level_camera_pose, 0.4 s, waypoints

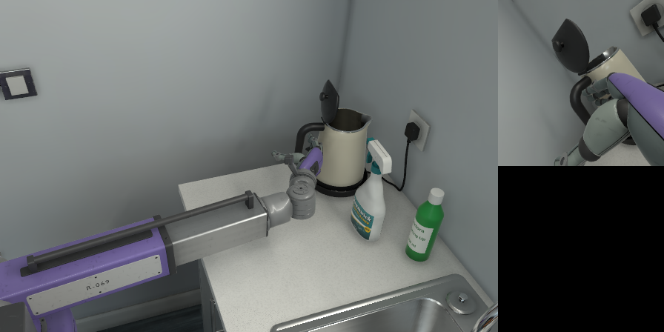R 129 825 1081, -46 20 86, 86 -11 49, 93, tips 15 -9 122, 21 103 119, 4 105 123, -13 106 120, -29 102 98. Camera 1005, 1 64 77, 100 -1 0
R532706520454520586586489549093t500500500i500500500m500500500r500500500l500500500

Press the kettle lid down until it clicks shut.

R530691519470562572584480551093m500501500
